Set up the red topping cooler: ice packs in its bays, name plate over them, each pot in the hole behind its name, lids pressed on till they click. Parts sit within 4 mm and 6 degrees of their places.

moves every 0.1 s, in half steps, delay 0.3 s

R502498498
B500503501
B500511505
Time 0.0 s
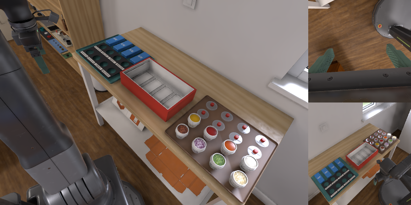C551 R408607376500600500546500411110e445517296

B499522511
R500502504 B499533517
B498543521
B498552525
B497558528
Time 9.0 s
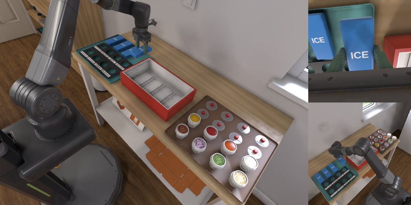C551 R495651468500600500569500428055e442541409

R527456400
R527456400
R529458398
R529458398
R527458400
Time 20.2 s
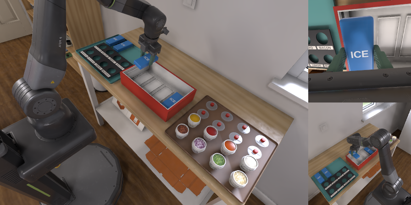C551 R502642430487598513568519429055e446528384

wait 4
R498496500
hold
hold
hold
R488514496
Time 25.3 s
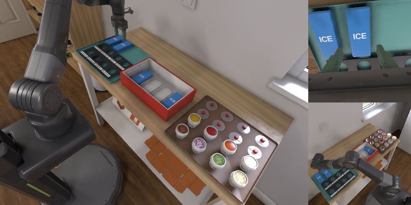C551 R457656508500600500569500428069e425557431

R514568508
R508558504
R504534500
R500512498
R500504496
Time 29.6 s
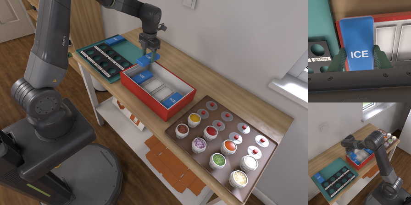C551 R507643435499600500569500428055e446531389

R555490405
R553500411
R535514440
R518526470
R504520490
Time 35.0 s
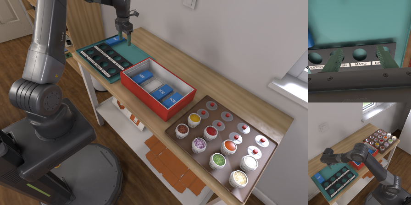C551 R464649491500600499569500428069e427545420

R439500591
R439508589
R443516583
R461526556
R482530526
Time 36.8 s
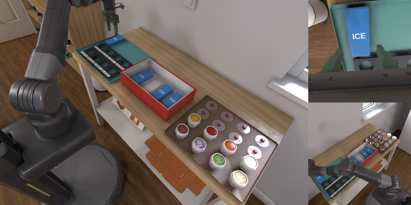C551 R442656524500600500569500428069e417568440

R512558508
R512568508
R508558504
R504536500
R500514498
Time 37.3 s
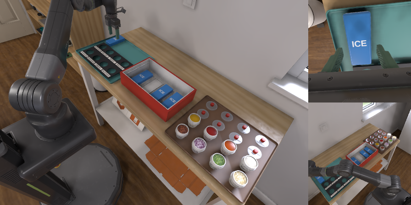C551 R444667526500600499569500428069e418575444

hold
hold
R500498498500500500478
hold
hold
R500498496
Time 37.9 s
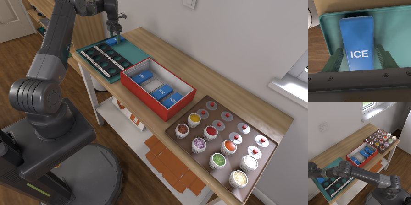C551 R445672527500600500569500428069e419578445

hold
hold
hold
R500498496500500500490
hold
hold
R500498498
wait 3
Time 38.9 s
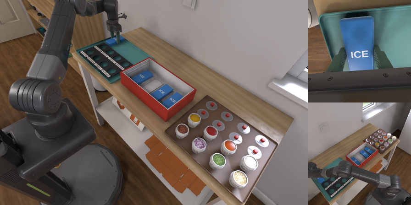C551 R445672527500600500569500428055e419578445

R502480496
R506458488
R520440464
R535436438
R549446419
R555462409
R557472407
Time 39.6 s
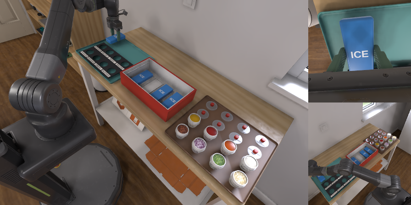C551 R449662520500600500569500428055e420567439

R555476407
R555478407
R557478405
R557478405
R557478405
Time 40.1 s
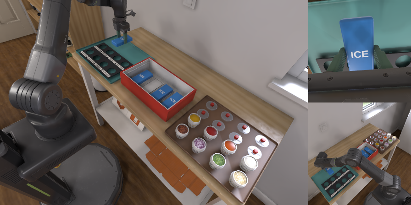C551 R464655496500600500569500428055e428550424

R557478407
R557478407
R557478405
R555478405
R555478405
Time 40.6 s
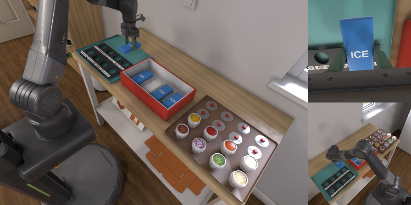C551 R479649471499600500569500428055e434538410

R557478407
R557478407
R555478407
R555480407
R555482407
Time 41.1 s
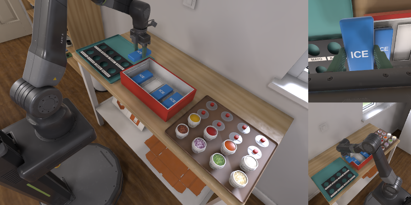C551 R495644447499600500569500428055e440531395

R557486407
R553496411
R535514440
R516524470
R504518490
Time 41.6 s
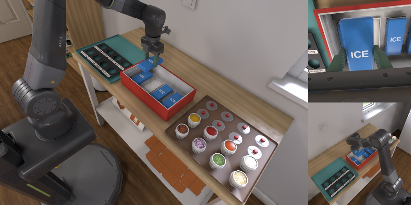C551 R510641422499600500569500428055e446528384

hold
R498498500
hold
hold
hold
R496498500
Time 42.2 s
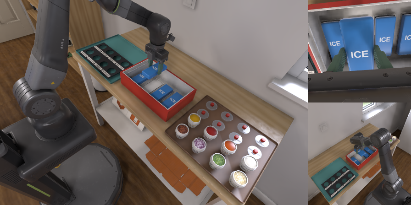C551 R513645418500600500569500428055e448529384

hold
hold
R498498500
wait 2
R492514492
R486536486
R486564486
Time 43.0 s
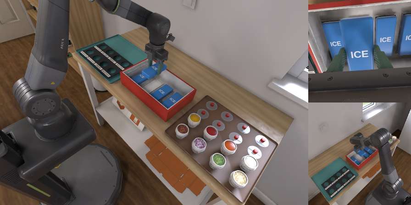C551 R512645419500600500569500428055e448529384

R488584488
R492584494
R496568496
R496546498
R498528498502500498510
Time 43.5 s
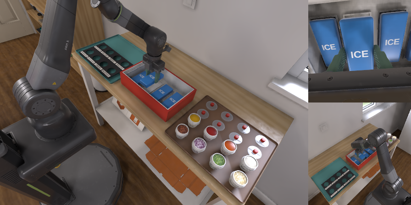C551 R510662416499600499569500428055e454535389

R498510500502500498509
R498502498500500500500
hold
hold
hold
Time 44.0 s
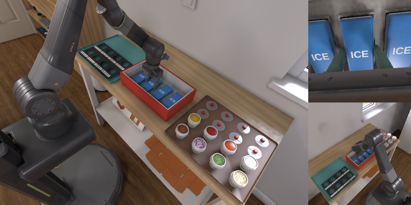C551 R509670416500600500569500428065e458538392

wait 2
R500480500
R498456500500498500500
R494432502500488500500
R484420510500476500533
R462426530500470500500
R439444549500468500500
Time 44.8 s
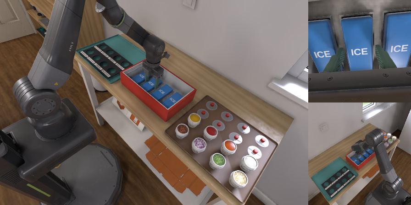C551 R509664416500600500570500429064e454534389

R423462561500472500500
R419474565500478500500
R417482567500478500500
R415486567500476502500
R415486567500474502500
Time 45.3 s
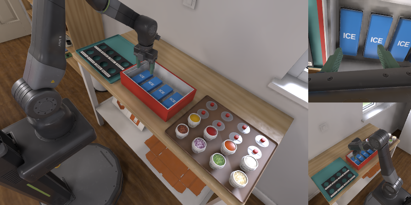C551 R495649427500600500586500449094e439527387

R417486567502474500500
R417486567502474500500
R417486567500474502500
R417486567500474502500
R417486565502476502500
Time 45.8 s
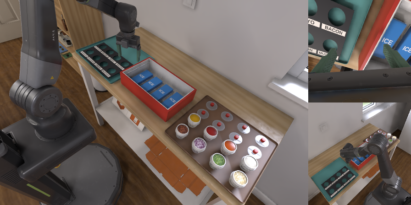C551 R473645446501600500596499470097e427526392

R417486567502478500500
R417490565500480500500
R421498563500476502500
R429506557502474502500
R454518537502478500500
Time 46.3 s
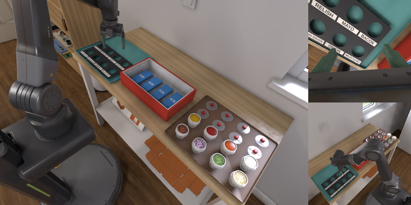C551 R451641465501600500600499493097e417528399

R478524514500484500500
R496518502
R500506498
hold
R500498496502500500500
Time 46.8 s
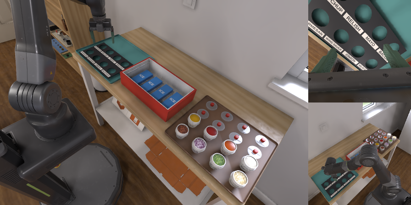C551 R438645475500600499599500511097e413531405

hold
hold
hold
hold
R502496496
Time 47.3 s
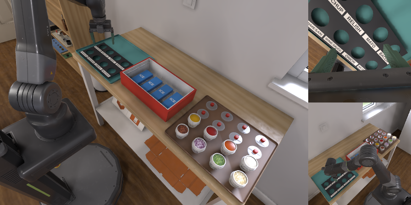C551 R438646475500600500599500511097e413531405

hold
R502498496
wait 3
R500514496
R500536496
R502564496
R504584498
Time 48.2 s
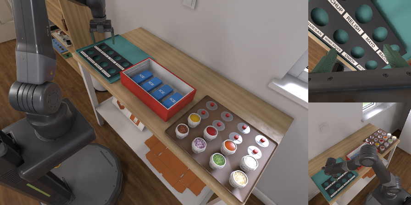C551 R438646475500600500599500511097e413531406

R504590498
R502582496
R500560494
R500536496
R500514498
